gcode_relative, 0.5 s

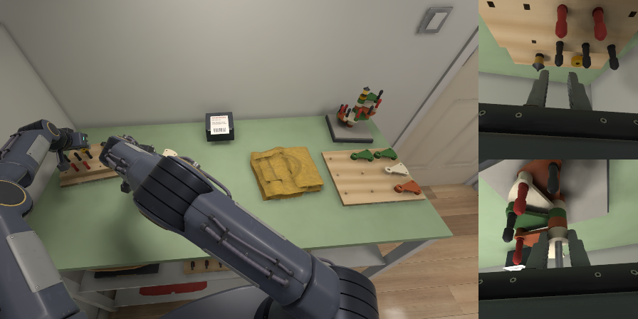R 613 114 111, 48 -24 -84, 44 90 -1, 25. L 781 383 102, 58 -3 -81, 5 100 0, 25. Base. Head -15 49. Camera 49 -18 728, 63 -17 -76, -27 -96 0

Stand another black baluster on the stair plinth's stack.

T1 G91 G1 X0.7 Y0.3 Z-0.1 A0.0 B0.0 C0.0 S36.1
T2 G91 G1 X-0.2 Y-0.4 Z-26.1 A-0.2 B-0.4 C0.5 S7.5
